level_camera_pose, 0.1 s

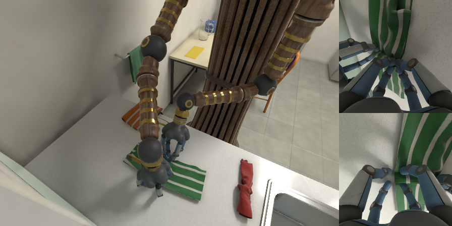R -59 772 277, 1 100 1, 94 -1 33, 41, tips 0 -29 179, 31 0 179, -1 32 179, -31 0 179. L -1 758 391, -26 81 -53, -39 42 82, 5, tips 0 9 179, 12 2 178, 1 -15 179, -12 0 180. Camera 1701, 0 75 67, 100 0 0
R485693319501600501594499533041t500500500i500500500m500500500r500500500 L500689348474581447461542582005t500500500i500500500m500500500r500500500

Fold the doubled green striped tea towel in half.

R486693320501600501594499533033t500505500i495500500m501496500r505500500 L500689348474581447461542582000t500485491i479499486m499524485r524501484
